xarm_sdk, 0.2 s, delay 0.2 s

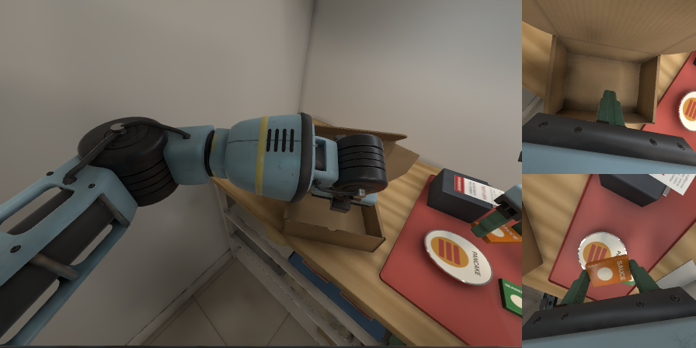R 381 -498 129, 0 0 -100, 0 -100 0, 69. L 466 -180 122, 40 -20 -90, -32 -94 7, 0. Base. Head 0 45. Camera 182 0 494, 71 0 -71, 0 -100 0
right.set_servo_cartesian([380.6, -497.8, 128.9, 179.7, 0.0, 0.1])
right.set_gripper_position(533)
left.set_servo_cartesian([466.3, -180.0, 122.0, 175.5, -26.0, -17.0])
left.set_gripper_position(0)
base.move(0.0, 0.0, 0.0)
head.move(0.1, 45.0)

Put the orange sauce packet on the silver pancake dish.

right.set_servo_cartesian([370.6, -473.4, 72.3, 180.3, 0.2, -8.1])
right.set_gripper_position(507)
left.set_servo_cartesian([466.4, -179.9, 121.9, 175.5, -26.0, -17.0])
base.move(-0.1, 0.1, 0.0)
